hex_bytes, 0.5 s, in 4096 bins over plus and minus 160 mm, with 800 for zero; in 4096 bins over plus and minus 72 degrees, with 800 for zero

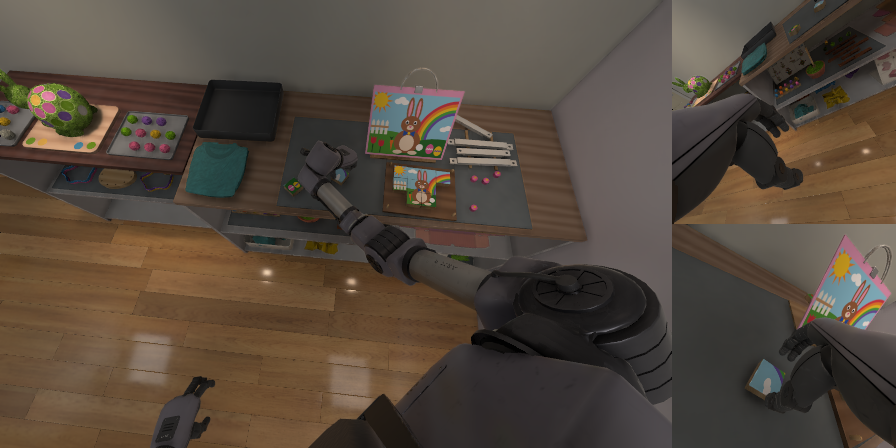R 15 760 511, 1 100 0, 58 -1 81, 60, tips 15 9 124, 24 84 125, 5 84 126, -11 40 66, -27 37 59. L -320 732 -190, 0 100 0, 13 0 -99, 60, tips 15 -9 124, 24 -84 126, 5 -84 126, -11 -40 66, -27 -38 59. Base. Head -39 69. Camera 828, 0 93 36, 100 0 0

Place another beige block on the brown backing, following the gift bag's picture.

8087F29AF80880B80F60780080080080080080080080080080080080080080080080080080080080080060C800800800800800800800800800800800800800800800800800800800800
